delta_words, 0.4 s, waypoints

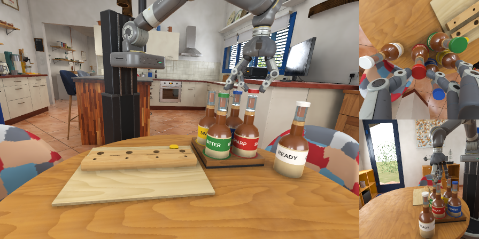R 288 37 672, 2 100 -1, -89 2 46, 35, tips 0 -31 176, 30 97 176, 0 28 178, -30 95 176. Camera 348, 1 26 97, 100 -5 0

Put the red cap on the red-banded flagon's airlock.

R down 12 tipaway 0 close 14t500508498i500500500m500490497r500500500
